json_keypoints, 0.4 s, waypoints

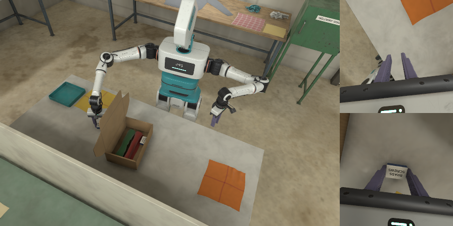R 524 -438 18, 0 0 -100, 32 -95 0, 60. L 388 323 227, 0 0 -100, 91 -42 0, 30. Base. Camera 1344 238 1327, -64 -14 -75, -30 95 7
{"right": {"points": [523.8, -437.9, 138.1, 511.5, -400.5, 18.0, 536.7, -475.9, 18.3]}, "left": {"points": [387.6, 322.7, 346.6, 410.3, 312.5, 226.6, 365.2, 333.6, 226.6]}, "base": [0.0, 0.0, 0.000]}

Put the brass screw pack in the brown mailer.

{"right": {"points": [518.7, -438.2, 167.9, 507.8, -402.8, 47.8, 530.3, -474.3, 48.1]}, "left": {"points": [387.3, 322.9, 346.7, 410.0, 312.7, 226.7, 364.9, 333.8, 226.7]}, "base": [-0.1, -0.1, 0.000]}
